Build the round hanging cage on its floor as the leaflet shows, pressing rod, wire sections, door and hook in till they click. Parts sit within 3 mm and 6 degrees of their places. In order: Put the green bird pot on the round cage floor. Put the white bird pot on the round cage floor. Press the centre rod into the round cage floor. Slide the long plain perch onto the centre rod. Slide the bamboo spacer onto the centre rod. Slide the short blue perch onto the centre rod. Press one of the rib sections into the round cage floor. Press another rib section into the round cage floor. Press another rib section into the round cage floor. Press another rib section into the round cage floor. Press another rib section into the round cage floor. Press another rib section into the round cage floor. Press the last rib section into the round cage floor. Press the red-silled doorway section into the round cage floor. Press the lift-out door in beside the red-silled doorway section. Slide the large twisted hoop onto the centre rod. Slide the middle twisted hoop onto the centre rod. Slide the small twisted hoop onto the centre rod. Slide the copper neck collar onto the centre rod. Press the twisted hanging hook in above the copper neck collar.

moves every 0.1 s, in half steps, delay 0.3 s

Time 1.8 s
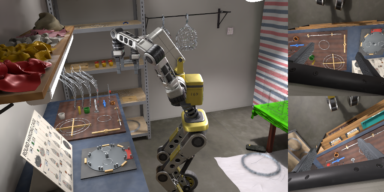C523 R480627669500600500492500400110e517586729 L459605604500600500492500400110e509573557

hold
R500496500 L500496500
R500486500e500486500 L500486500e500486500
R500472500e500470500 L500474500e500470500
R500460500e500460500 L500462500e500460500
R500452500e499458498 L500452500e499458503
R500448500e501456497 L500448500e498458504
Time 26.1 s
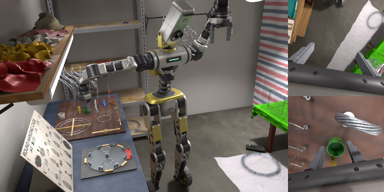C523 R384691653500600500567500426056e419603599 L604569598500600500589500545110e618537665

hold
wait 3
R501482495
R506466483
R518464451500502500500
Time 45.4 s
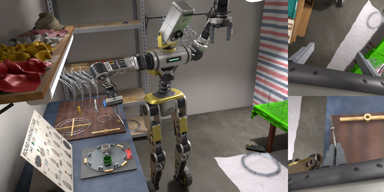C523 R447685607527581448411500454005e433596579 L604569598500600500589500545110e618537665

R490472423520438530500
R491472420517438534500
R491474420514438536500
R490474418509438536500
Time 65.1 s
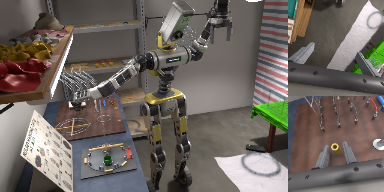C523 R371687650484568571598500521034e438624578 L604569598500600500589500545110e618537665

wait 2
R502480499
R502460499
R505446497
R514436492500502500500
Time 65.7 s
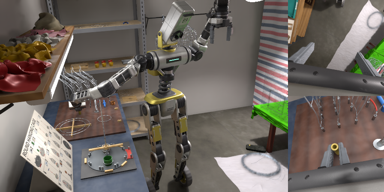C523 R371687650484568571598500521015e438624578 L604569598500600500589500545110e618537665

R538426478502504499500
R558418464502506499500
R571414455500508500500
R576412452500510500500
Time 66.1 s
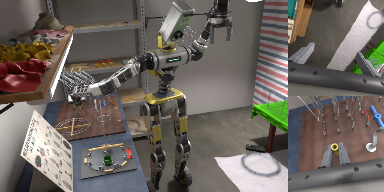C523 R374674649485568571598500520015e441619574 L604569598500600500589500545110e618537665

R576412452502510499500
R577412453502508499500
R577412453502508499500
R577414453501510497500
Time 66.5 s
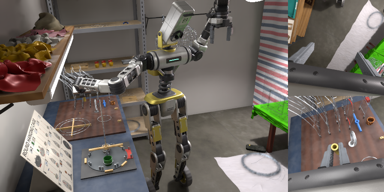C523 R389655639488568572599501515015e456615564 L604569598500600500589500545110e618537665

R572418456501510497500
R563428461502508499500
R546448471502506499500
R529468483
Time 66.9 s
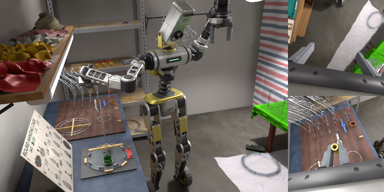C523 R405636628493569572600500509015e472611558 L604569598500600500589500545110e618537665

R514486492
R503496498500502500500
hold
hold
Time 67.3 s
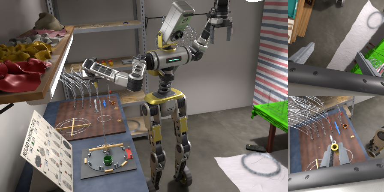C523 R414626623495568573600500506015e481608556 L604569598500600500589500545110e618537665

B504500502
B513500508
B526500516
B539501524
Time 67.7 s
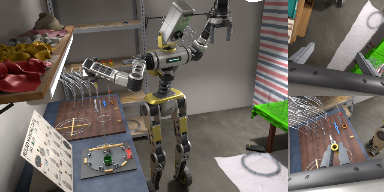C523 R414626623496569573600500505015e481608556 L604569598500600500589500545110e618537665

B550502530
R502498496 B558502535
B561502538
L502500499 B561502538
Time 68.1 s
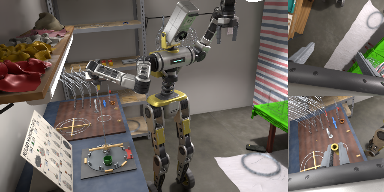C523 R423626605492569572599500511015e490608545 L614569591500600500586500550110e622537660

L501500502 B558502536
R501500502 B552501532
B543501527
B532501519
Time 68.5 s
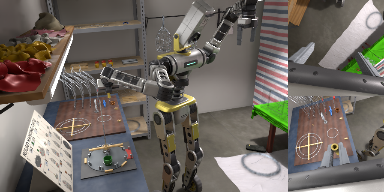C523 R444626570484568571597500522015e517608519 L635569577500600500580500560110e636537648

B518501511
R496500505 L495498503
hold
hold
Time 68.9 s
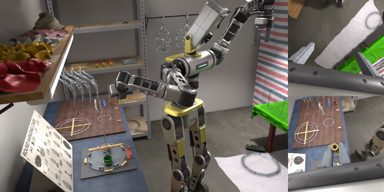C523 R461626549478568570596500529015e540608502 L651570570500600500576500565110e647537639

hold
hold
hold
hold
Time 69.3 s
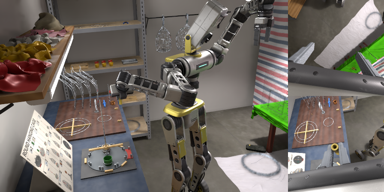C523 R460626549479569570596500529015e541608501 L650569571500600500575500566110e648537639

R494490490
R486478476500502500500
R472460456500504500500
R461444440500506500500
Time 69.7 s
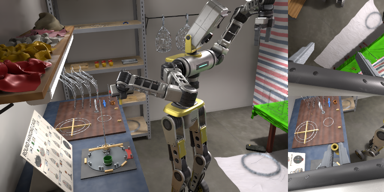C523 R460626549478569570596500529015e541608501 L650569571500600500575500566110e648537639

R453432430500506500500
R450428425500506500500
R451428422500506500500
R454436427500506500500
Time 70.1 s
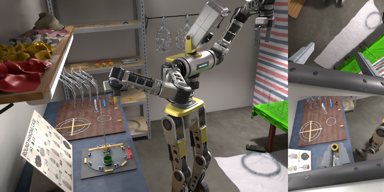C523 R454616538481568570597500526015e534604499 L650569571500600500575500566110e648537639

R467468450500504500500
R481498472
R492506486
hold
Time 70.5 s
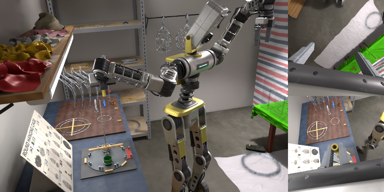C523 R444602522484568572598500522015e517595501 L650569571500600500575500566110e648537639

hold
R501502502500502500500
hold
R500500500
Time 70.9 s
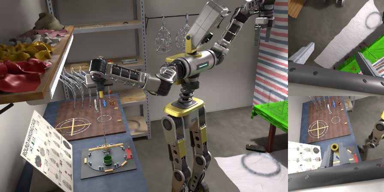C523 R442602520484568572598500522015e513594502 L650569571500600500575500566110e648537639

R499500498
R492500491498500501500
R487502482
R489506485
R493510492
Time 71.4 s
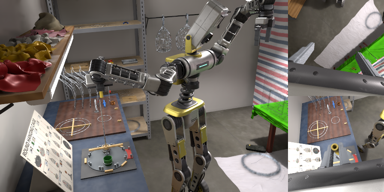C523 R442603520485568572598500521015e513594502 L650569571500600500575500566110e648537639

R498516497
R500524500
R500540500
R500556500
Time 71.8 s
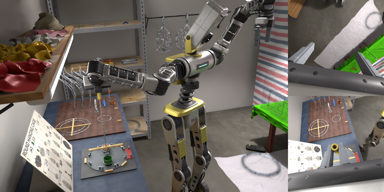C523 R440604517485569571598500521015e510593502 L650569570500600500575500566110e648537639

R502570499
R502578499
R500580500
R499580498
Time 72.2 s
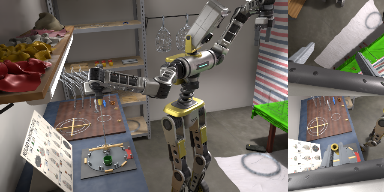C523 R440612517485568571598500521015e512598501 L650569571500600500575500566110e648537639

R499580498e509526499
R500582500e507528500
R502582499e505530501
R502580499e504530502
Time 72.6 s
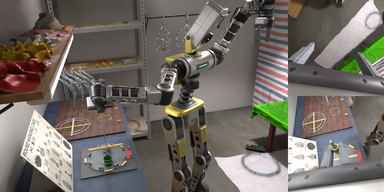C523 R440630517485568571598500521015e515606501 L650569571500600500575500566110e648537639

R499580498e502526503
R499580498
R500578500
R500572500
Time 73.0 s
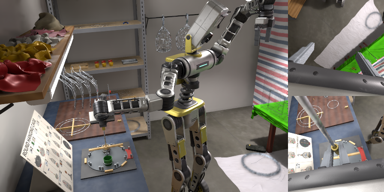C523 R440648517485568571598500521015e517612501 L650569571500600500575500566110e648537639

R500556500
R500536500
R500516500
R500504500
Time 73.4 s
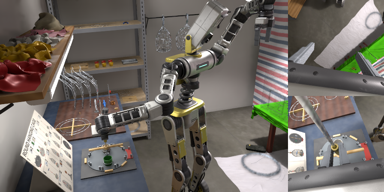C523 R440665517485568571598500521015e516619502 L650569571500600500575500566110e648537639

hold
hold
R500500500500500500517
hold
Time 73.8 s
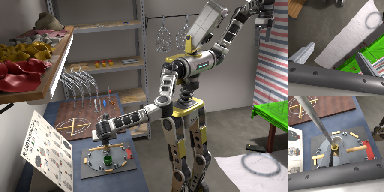C523 R440670517485569571598500521015e515621503 L650569571500600500575500566110e648537639

hold
hold
R502492492
R505476476
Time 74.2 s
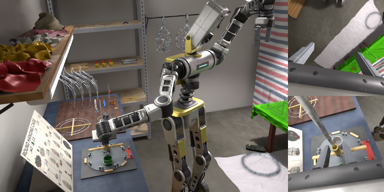C523 R440670517485569571598500521032e515621503 L650569571500600500575500566110e648537639

R509464463
R510460453
R516464456500496500500
R524472470499492503500
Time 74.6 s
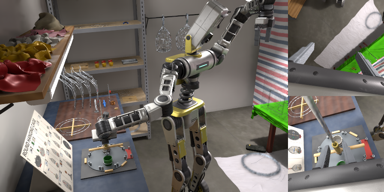C523 R441666513485569571598500521032e515620503 L650569571500600500575500566110e648537639

R540486493496486505485
R554504522494478506500e612504494
R564514544494472506500e634506504
R573518555492468507500
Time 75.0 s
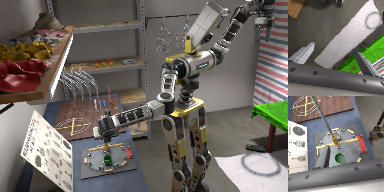C523 R445659505481569570597502525032e517616502 L650569570500600500575500566110e648537639

R580520560492466507500
R580520560492466507500
R574520557491468505500
R553514544495476503500
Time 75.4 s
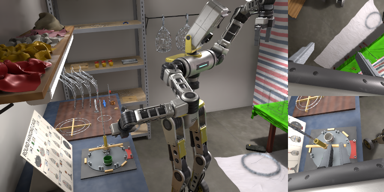C523 R460662515463572559589508545017e545618503 L650569570500600500575500566110e648537639

R532508528497486502500
R514504513
hold
hold
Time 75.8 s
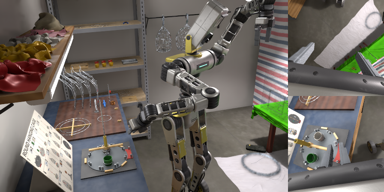C523 R473666525449573546577514562017e570618514 L651569571500600500575500566110e648537639

hold
B497500495
B491500484
B484500472
B478501460
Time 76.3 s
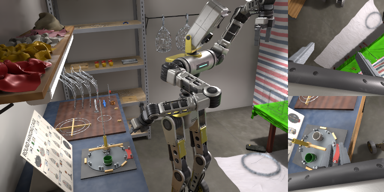C523 R474666526449573545576515563017e573618516 L650569571500600500575500566110e648537639

L496498500 B473501450
R499500503 B468502441
B464502435
L498500501 B461503429
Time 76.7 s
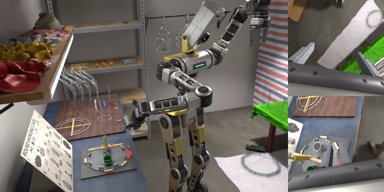C523 R464666538452573549581515557017e561618520 L642569568500600500580500560110e645537637

B459503425
B458503423
B459503423
B460503425
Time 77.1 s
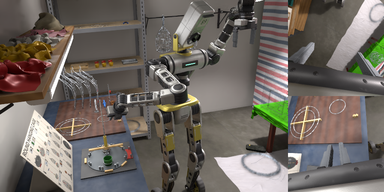C523 R441666572463573557591515540017e533618534 L622569566500600500590500543110e638537633

B462503430
B465502436
B469501443
B474501453
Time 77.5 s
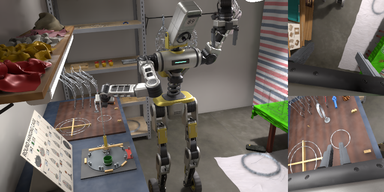C523 R422666616477573564597515518017e503618559 L597569569500600500598500521110e628537630

B480501463
B487501474
L503500498 B493500486
R500500496
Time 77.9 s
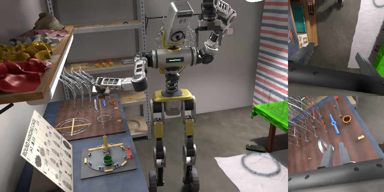C523 R416666652489573567599515500017e485618581 L580569575500600500600500503110e621537630

hold
hold
hold
R500500500 L501500502
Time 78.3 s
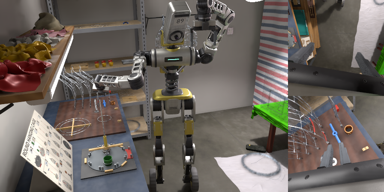C523 R415666662492573568599515495017e481618588 L575569577500600500600500498110e619537630

hold
hold
hold
R500510504498496501500
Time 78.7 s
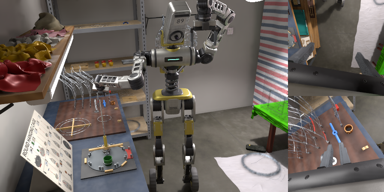C523 R415666662492573568599515495017e481618588 L575569577500600500600500498110e619537630

R502524511499490503500
R504546519499482505500
R505562525495476507500
R504566528495474507500
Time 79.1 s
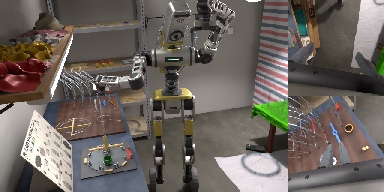C523 R415668662490573567599515497017e481618588 L576569577500600500600500498110e619537630

R505560525495476507500
R504544519496482505500
R503526510497490502500
R502512503498496501500
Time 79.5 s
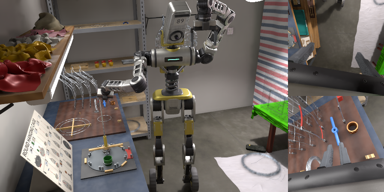C523 R416681668475574562597520514017e484623589 L576569577500600500600500498110e619537630

R500504500
hold
hold
R492512509
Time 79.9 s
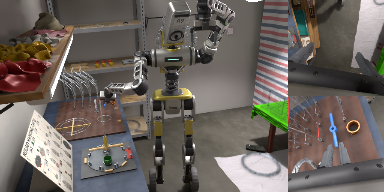C523 R417686670470575559595522520017e486628591 L576569577500600500600500498110e619537630

R484526521500498500500
R484534528
R487534526
R491522517
R495510507
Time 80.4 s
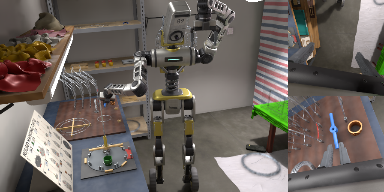C523 R415688672469575559595522521017e484631592 L576569577500600500600500498110e619537630

hold
hold
R500500500500500500483
hold
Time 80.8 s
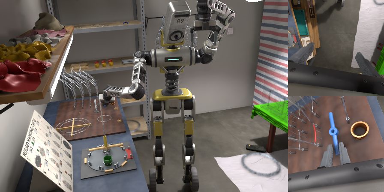C523 R413693676469575559595522521017e481636595 L576569577500600500600500498110e619537630

hold
hold
hold
hold
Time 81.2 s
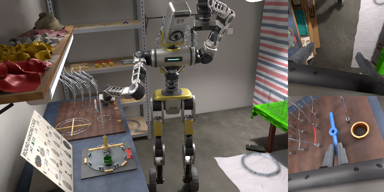C523 R413693676469575559595522521010e481637595 L576569577500600500600500498110e619537630

R502478499500502500500
R502452496500504500500e494466485
R506422487500508500500e492438474
R509398479500514500500e497422471
R512388472500520500500
R513390467500526500500
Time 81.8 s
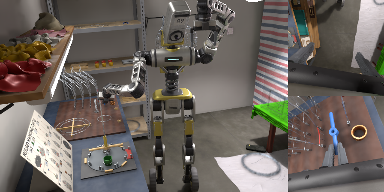C523 R413686675471575560596522519010e480633593 L576569577500600500600500498110e619537630

R518402451500534500500
R524416433502544499500
R530432416502556499500
R536446401502566499500
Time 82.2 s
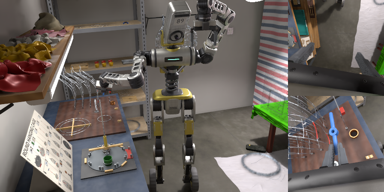C523 R416663668481575563597522503010e481616588 L576569577500600500600500498110e619537630

R539454390502572499500
R538456386502572499500
R539458383500572500500e472462500
R539458379500574500500e473430502
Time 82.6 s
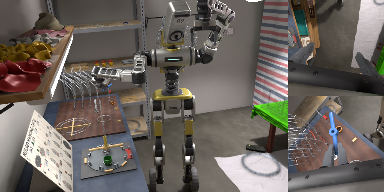C523 R423649649509575566590522462010e485610587 L576569577500600500600500498110e619537630

R538458377500574500500e470400508
R536458378499572498500e471390517
R535458376499572498500e469382530
R534458374500574500500e468380541
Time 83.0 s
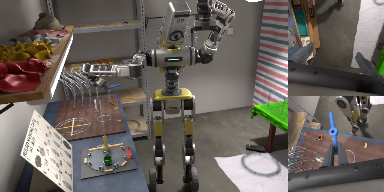C523 R431639624541575552557523421010e481601587 L576569577500600500600500498110e619537630

R533458373498574501500e475398544
R531458374497572499500e483418542
R530458372497572499500e488426544
R529458370499574498500e495430547
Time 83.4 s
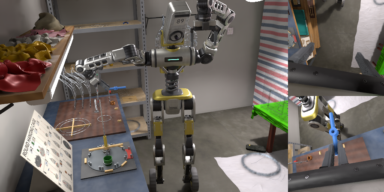C523 R438630598562575524509523403010e475576592 L576569577500600500600500498110e619537630

R527456369500574500500e511448535
R525454370498574501500e532470516
R525456370497574499500e549486502
R523456371497574499500e562500492
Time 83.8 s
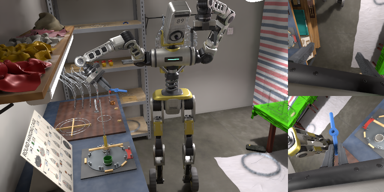C523 R444621571566575489458523412010e472560602 L576569577500600500600500498110e619537630

R520456373499572498500e566506490
R514460379499570498500e559510489
R488468399497556499500e524516486
R461480423498540501500e487522485
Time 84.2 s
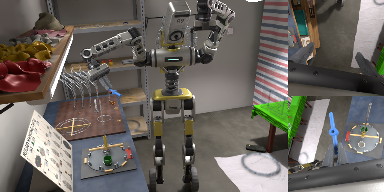C523 R449612544550575457419522446010e482556603 L576569577500600500600500498110e619537630

R453504453499522498500
R464524477
R481520490498502501500
hold
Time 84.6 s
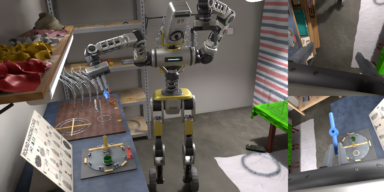C523 R445606525531575442405522478010e486559600 L576569577500600500600500498110e619537630

hold
hold
R491502505499496498500
R483504510498494497500
